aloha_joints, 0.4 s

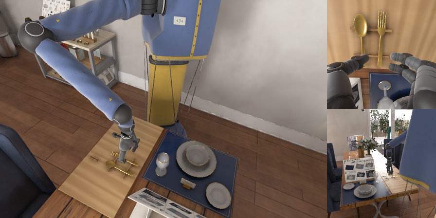R joints 81 56 -116 109 -60 -15 -6, 613 -377 848, -1 0 -100, -83 56 1, 52, tips 0 -44 173, 15 30 161, -15 30 161. Torso joints 887. Camera 1159 -369 1758, -68 20 -70, 18 98 10
[1.421, 0.975, -2.025, 1.897, -1.042, -0.257, -0.109, 0.34, 0.000, -0.044, 0.173, 0.015, 0.030, 0.161, -0.015, 0.030, 0.161, 0.887]

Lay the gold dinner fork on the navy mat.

[1.391, 0.990, -2.031, 1.878, -1.005, -0.273, -0.147, 0.19, 0.000, -0.029, 0.158, 0.015, 0.022, 0.160, -0.015, 0.022, 0.160, 0.887]
